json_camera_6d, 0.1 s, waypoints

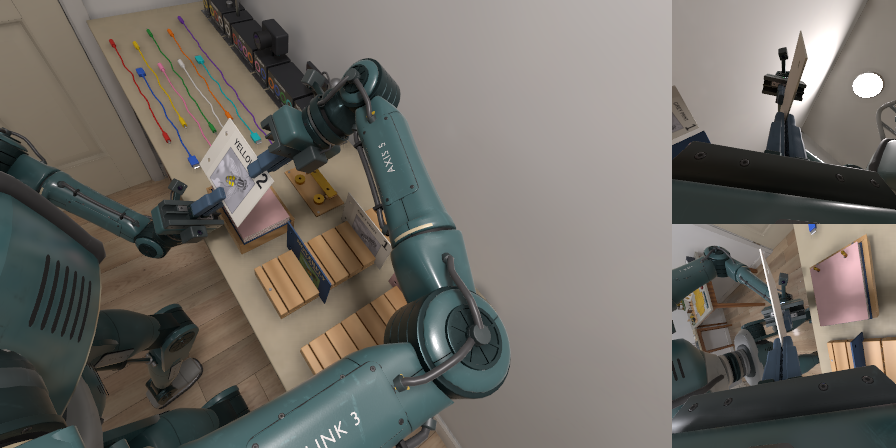R -121 -84 521, -78 38 49, 54 1 84, 1. L -193 -48 566, 78 -37 -49, -53 1 -85, 2. Base. Camera 665, 14 -51 -85
{"right": {"position": [-0.121, -0.084, 0.521], "rotation": [-0.318, -0.924, 0.213, 0.536, 0.010, 0.844], "gripper": 0.001}, "left": {"position": [-0.193, -0.048, 0.566], "rotation": [-0.322, -0.927, 0.192, -0.531, 0.009, -0.848], "gripper": 0.002}, "base": [0.000, 0.000, 0.000]}

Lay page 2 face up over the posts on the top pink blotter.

{"right": {"position": [-0.120, -0.084, 0.521], "rotation": [-0.318, -0.925, 0.209, 0.541, 0.004, 0.841], "gripper": 0.000}, "left": {"position": [-0.193, -0.047, 0.566], "rotation": [-0.321, -0.927, 0.192, -0.526, 0.006, -0.850], "gripper": 0.000}, "base": [-0.001, 0.000, 0.000]}
